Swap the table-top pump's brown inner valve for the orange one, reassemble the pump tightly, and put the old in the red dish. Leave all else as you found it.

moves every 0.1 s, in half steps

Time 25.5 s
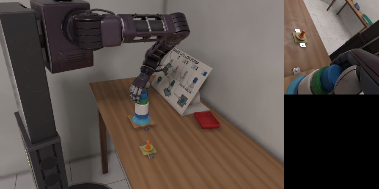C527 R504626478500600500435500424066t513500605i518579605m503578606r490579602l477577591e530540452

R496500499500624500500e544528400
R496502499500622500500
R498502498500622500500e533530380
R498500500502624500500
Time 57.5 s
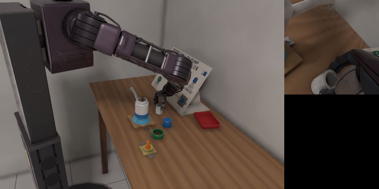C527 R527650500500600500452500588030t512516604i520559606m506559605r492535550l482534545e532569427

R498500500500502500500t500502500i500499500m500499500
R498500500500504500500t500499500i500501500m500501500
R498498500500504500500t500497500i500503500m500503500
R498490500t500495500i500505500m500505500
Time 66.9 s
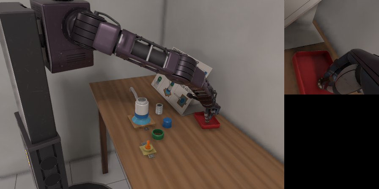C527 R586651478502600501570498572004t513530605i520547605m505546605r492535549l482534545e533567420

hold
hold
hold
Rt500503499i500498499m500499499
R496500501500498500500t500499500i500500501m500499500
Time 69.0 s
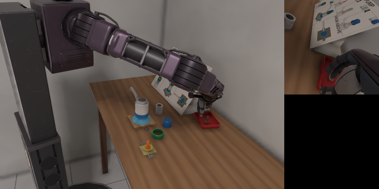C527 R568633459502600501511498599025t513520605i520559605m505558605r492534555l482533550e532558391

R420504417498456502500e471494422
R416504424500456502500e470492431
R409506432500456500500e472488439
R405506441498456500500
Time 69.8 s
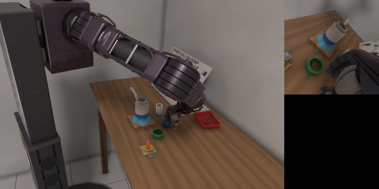C527 R532635436501600501455499589025t513520605i520559605m505558605r492534555l482533550e522553369

R398510457498456500500
R405514457498456500500
R420520462498462500500
R435522467498468500500
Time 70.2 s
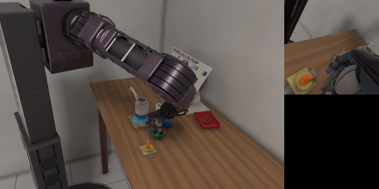C527 R515638428501600501432500573025t513520605i520559605m505558605r492534555l482533550e518552364

R456520477498476500500
R472514486498484502500
R489508494500492500500
R496504499
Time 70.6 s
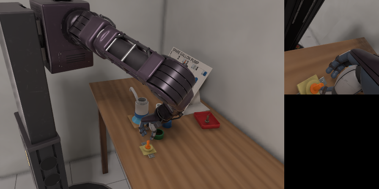C527 R510640425501600500425500566025t513520605i520559605m505558605r492534555l482533550e518553364

hold
hold
hold
R500504502t500503499i499500500
R501510504t500508498i499497499m500498499r500500499l501500499
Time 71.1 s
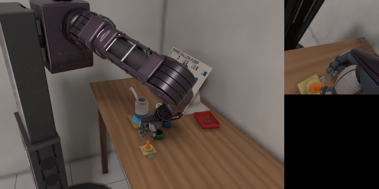C527 R510641425501600500425500566024t513522604i520559605m505558605r492534555l482533550e518553364

R501520504t500503499i499500500m500500501r500500501l501500500
R501528504498500500500t500505499i500498500m500498500r500500499
R500532502t501508498i500496500m500496499r500500497l500500498e510516518
R498530502t501510497i500495499m500495498r500500497l500500498
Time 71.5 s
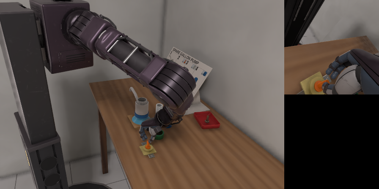C527 R511647425500600500425500566012t514530603i520555605m505555604r492534553l482533548e519556366

R500522502t499495502i500499501m500500501r500500501l500500501
R498516502500500500500r500500502l500500502
hold
Ri500501500r500500501
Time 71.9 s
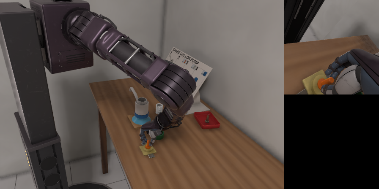C527 R510649426500600500425500566020t512523605i520556606m505556606r492534555l482533550e520558368

Rt500499500
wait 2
Rt500506500i500494500m500494500
hold
Rt500506500i500494500m500494500
Rt500506500i500494500m500494500
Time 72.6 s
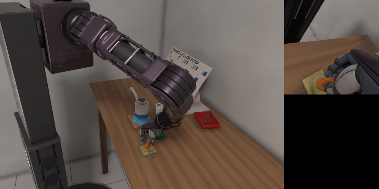C527 R510649426500600500425500566009t512529605i520550606m505550606r492534555l482533550e520558368

Rt500506500i500494500m500494500
Rt500501499i500493499m500499499
Rt500505498i500498499m500497498
Rt501509497i499498499m500496498r500500498l500500498
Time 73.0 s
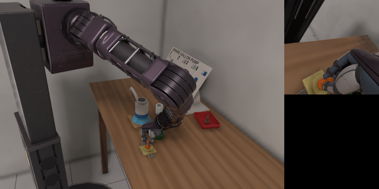C527 R510649426500600500425500566005t512529605i520545606m505548606r492534555l482533550e520558368

Rt501508498i500500499m500496499
R500496500500502500500r500500497
R498486500500504500500i500498499m500496498l500501498
R498472502500506500500t500506498
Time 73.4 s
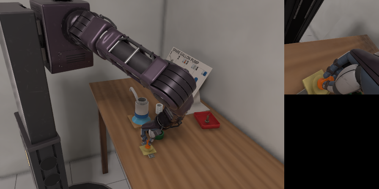C527 R511648425500600500426500567004t513531605i520546605m505548606r492534553l482533548e520557367

R499452504500508500500
R499434506500512500500r500501499
R496422517500514500500
R492418537500514500500
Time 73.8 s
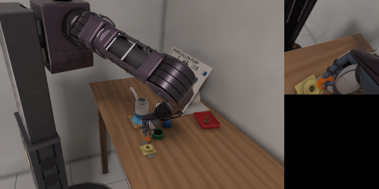C527 R510637427500600500431500572004t513531605i520546605m506548606r492534552l482534547e517551363

R491420559500512500500
R487426579500512500500
R485434591500512500500
R483440598500514502500
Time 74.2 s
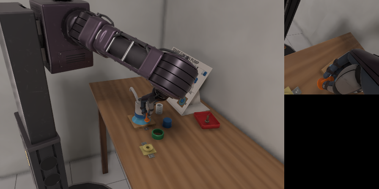C527 R509623440501600500437501578004t513531605i520546605m506548606r492534551l482534547e520550365

R485450600500514502500
R483464600500514500500e542520571
R483480598500514500500
R482496596500514500500
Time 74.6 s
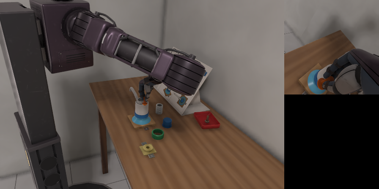C527 R506615459500600500444501583004t513531605i520546605m506548606r492534551l482534547e528554378

R485508589500512500500t501506498r500500499l501500499
R487512579502510500500t501507498m499495497
R489510560502510500500
R491506541r500501499l500500499
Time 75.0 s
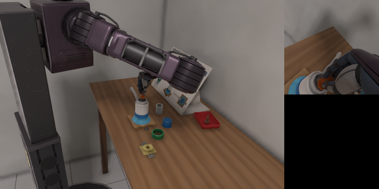C527 R504617475500600500451500587003t513531605i520546605m505548605r492534551l482534546e532561392

R493504522500504500500t500506499m500496499
R496502509
Rl500500501
Rr500499501
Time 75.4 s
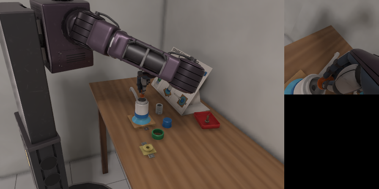C527 R503617478500600500452500588004t513531605i520546605m505548606r492535550l482534545e533562395

hold
hold
R498502500
R500506500
R500514500
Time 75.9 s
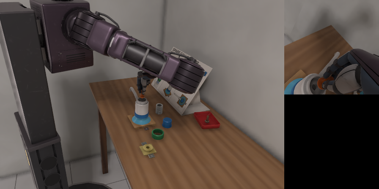C527 R504618477500600500452500588004t513531605i520546605m505548606r492534551l482534546e533562395

R500520500502500500500
R498526500
R498528500
R496522501
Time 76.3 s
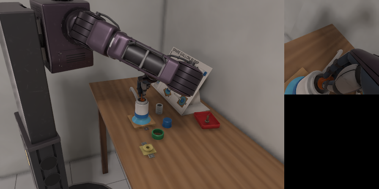C527 R504623477500600501452499588004t513531605i520546605m505548606r492534551l482534546e532564395

R498512500
R498504502
Rt499506498
hold
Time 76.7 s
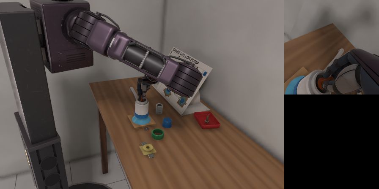C527 R504624477500600501452499588003t513531605i520546605m505548606r492534551l482534546e531565395

R498500500
hold
R498502500t499507497i499498499
R498506500m500495497r499501499l500500499
R498510500
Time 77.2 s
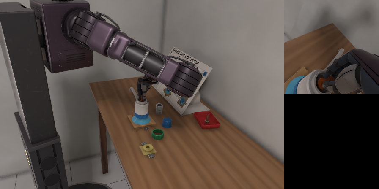C527 R504625477500600501452499588003t513531604i520546605m505548606r492535551l482534546e531565395

R498514500
R498512500t500508498m500495498r500500499
hold
R498506500t500509497i499498499l500501499
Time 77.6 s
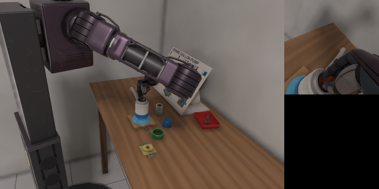C527 R504626477500600501452499588003t513531604i520546605m506548605r491535549l482534545e531566395

Rt500510497i499497499m500494498r500501499
Rr500501498l500501498
Rt500510497
hold
R498504500
R498500500t500507498i500498500m499495498
R498498500t500506498i500499500m499496498r500500501l501499501
R498498502t500505499r500499502l501499502
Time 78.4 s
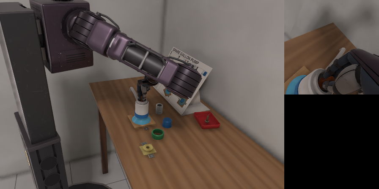C527 R504626477500600501452499588003t513531605i520546605m505548606r492536548l482535543e531566395

R498498502m500497499r500499503l501499503
Rt500504499r500499503
Ri500499500l500499502
Rt500504499r500500502
Rt500502500i500499500m500499500r500500501
R498500500500498500500t499500500i500500499m499500500r500500499l500501499
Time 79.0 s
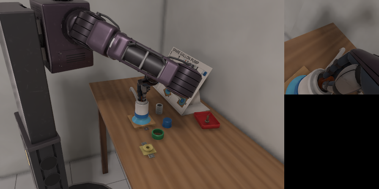C527 R504626477500600501452499588004t513530605i520546606m505548606r492535552l482533547e531566395

R498500500500496500500t500498500i500502500m500502500
Rt500496500i500505500m500504500
R498496502t500490499i501511500m500511499r500500501l501500501
R498488500t500480499i500522500m500521499l501499502
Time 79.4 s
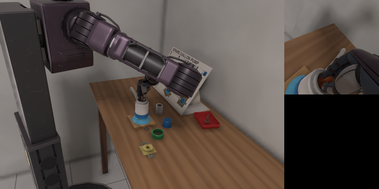C527 R504626477500600501451499587013t513526605i521551605m505553606r492535551l482534546e531566395

R498474500t500480499i499521500m500519499r500499503
R498458502t500486500i499514500l500499502
R506450511500502500500r500499502
R517454521m500501500r500500502
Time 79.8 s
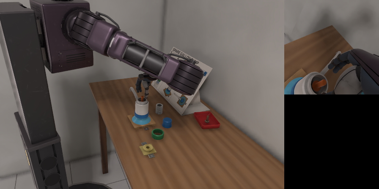C527 R504619478500600501451499587052t513507605i520572606m505572605r492534554l482533548e532563395

R535470539498502500500l500500501e515480530
R554492558l500500501e515488548
R564518570
R567542571
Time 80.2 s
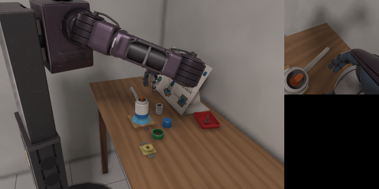C527 R514616487499600500452500587053t513506605i520572606m505572605r492534555l482533549e535561404

R559564563
R550584552502502498500
R537592539
R526588527
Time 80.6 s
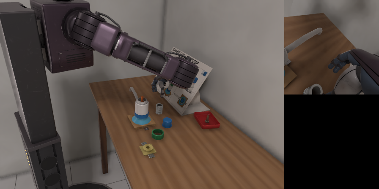C527 R525631498499600500452500588053t513506605i520572606m505572605r492534555l482533550e533569415

R516572517500500498500
R506550509
R500526502
R498512500
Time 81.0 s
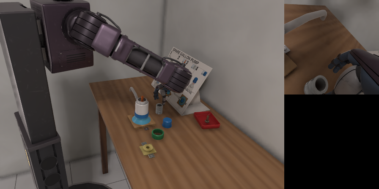C527 R527642500500600500452500588053t513506605i520572606m505572605r492534555l482533550e530574420

hold
hold
hold
R496506499t500502500i500499500m500499500
R496514499t500507500i500497500m500496500r500500499l500500499
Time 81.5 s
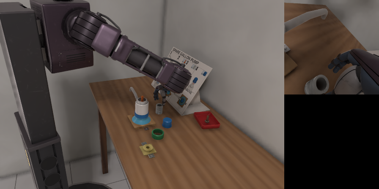C527 R527642500500600500452500588052t513507605i520572606m505572605r492534555l482533550e530575420

R496528499t500502500i500499500m500499500r499500500l501500500
R498536500t500507500i500496500m500496500r500500499
R498534500t500499500i500499500m500500501r500500501l500500501
R498526500m500500501
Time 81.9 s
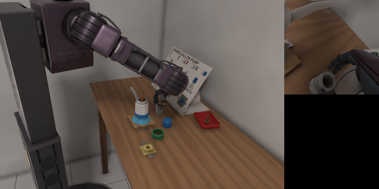C527 R527649500500600500452500588043t513512605i520568606m505568605r492534555l482533549e528578422

Rm500501500
hold
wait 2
R498500500
Rt500505500i500495500m500495500
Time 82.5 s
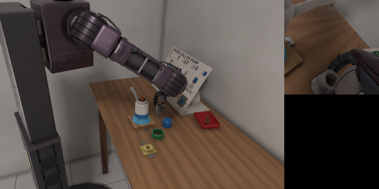C527 R527650500500600500452500588047t513510605i520569606m505569605r492534556l482533550e527579422

hold
Ri500495500m500495500
Rt500504500i500494500m500495500
Rt500505500i500494500m500495500
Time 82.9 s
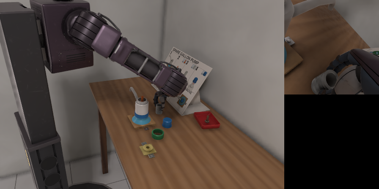C527 R527650500500600500452500588034t513515605i520562606m505562605r492534556l482533550e527579422

Ri500494500m500495500
Rt500500499i500498500m500495500
Rt500502499i500498499m500499499
Rt501508499i499496499m500499499r500500499l501500499
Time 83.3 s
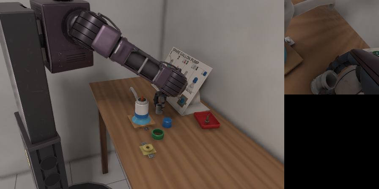C527 R527650500500600500452500588032t513515604i520559605m505559605r492534556l482533550e527579422

Rr500500497l501500498
R498492500t500507499i499497500e506490499
R498482500m500498500l500500498
R498462500i500496499r500500498
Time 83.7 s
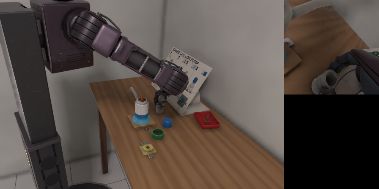C527 R527648500500600500452500588031t512517604i520560606m505560605r492534553l482533548e528578422

R496438499r500501498l500501499
R493412495
R488394490
R482386483t501506499l500500499e529438463
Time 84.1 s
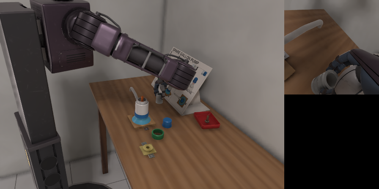C527 R526631499500600500452500588030t512517604i520560605m505560605r492534551l482534547e532570417

R474382477t501507499i499496499m500497499r500500499e526436461
R465392469e521440456
R456410460r500501499l500501499
R447440452r500501499
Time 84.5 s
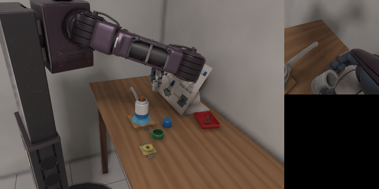C527 R519612492501600500452500588030t512517604i520560605m505560605r492535550l482534546e536559409

R439468444
R433494439
R436508440
R448512452
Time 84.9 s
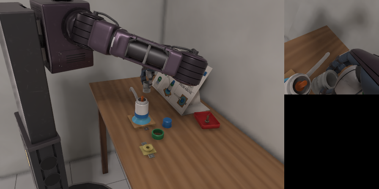C527 R507610481500600500452500588030t512517604i520560605m505560605r492535550l482534545e535558399

R464508467
R478506482
R489502494
hold
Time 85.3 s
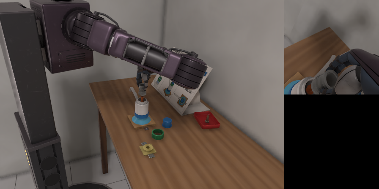C527 R503611478500600500452500588030t512517604i520560605m505560605r492535550l482534545e534558395

hold
R498504502
R498508502
R498514502
R498518502
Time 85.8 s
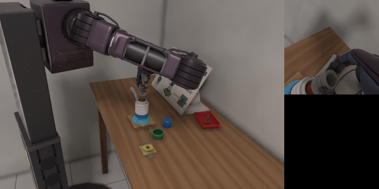C527 R504613478500600500452500588030t512517604i520560605m505560605r492535550l482534545e534559395

R498528500
R498534500
R498538500
R498538500
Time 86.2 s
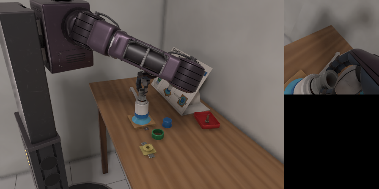C527 R503619478500600500452500588030t512517604i520560605m505560605r492535550l482534545e533562396

R498528502
R498516500
R498506500
hold
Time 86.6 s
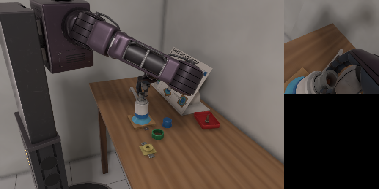C527 R504623478500600500452500588030t512517604i520560605m505560605r492535550l482534545e532564396

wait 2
Rt501504500i500498500m500499500
R498500502500498500500t499500500i500499500m500499500
R498500502500496500500t500498500i500502500m500502500
R498498502500496500500t500496500i500504500m500505500
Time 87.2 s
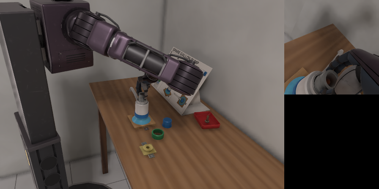C527 R504623478500600500451500587032t512515605i520560605m505560605r492535550l482534545e532564396

R498490500t500490500i500512500m500512500r500500501l500500501
R498480500500498500500t500488500i500514500m500514500r500500502l500499502
R498462500500498500500t500491500m500510500l500499503
R504448499500496500500t500496500
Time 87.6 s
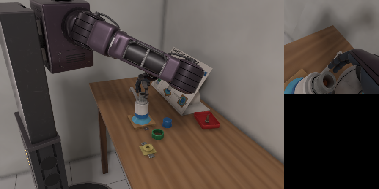C527 R504619478500600500450500586057t512504605i520574606m505574605r492535552l482534547e533562396

R524448497500494500500r500500502l501499502
R545460492500494500500l501499502
R573488486500492500500l500500501
R594516481500492500500r500500501l500500501
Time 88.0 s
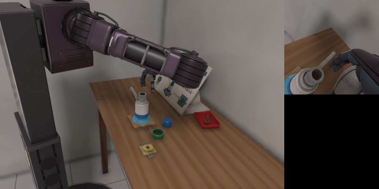C527 R512612476500600500446500584059t512503605i520575605m505575605r492535553l482533549e534557393

R599546482500490500500e497504495
R589570485500492500500r500499501e497516507
R571594488500490498500
R553608490500490498500
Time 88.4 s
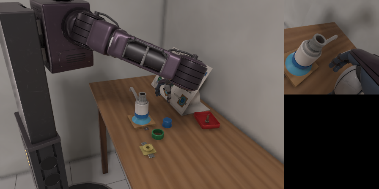C527 R529624472499600500441499581059t512503605i520575605m505575605r492534554l482533550e533560394

R533604493500490498500r500499501
R521592495500492498500
R510566498
R502542500500498498500
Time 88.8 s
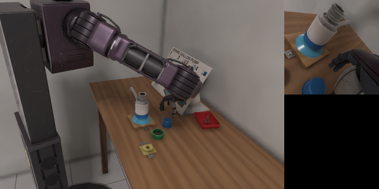C527 R535642471499600500437499578059t512503605i520575605m505575605r492534555l482533550e531569400

R498520500
hold
hold
hold
hold
